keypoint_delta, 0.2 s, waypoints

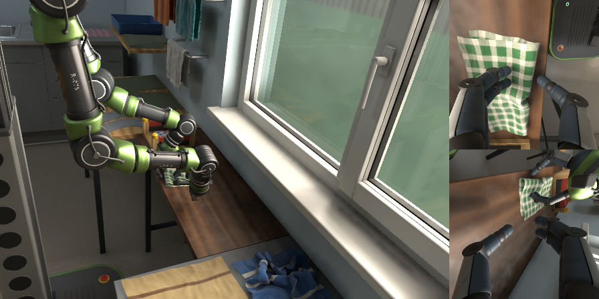R -47 751 1085, -23 57 79, -16 -82 55, 36, tips 0 -27 145, 12 26 146, -12 26 146. L -149 804 1207, 3 100 0, -96 3 -28, 42, tips 0 30 145, 12 -29 147, -12 -29 147. Base. Camera 822, 5 48 88, 99 -10 0

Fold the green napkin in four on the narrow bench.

R500500500501504498500497503t500500500i500500500m500500500 L500502499506501503494501501t500495500i500505500m500505500 B500500500
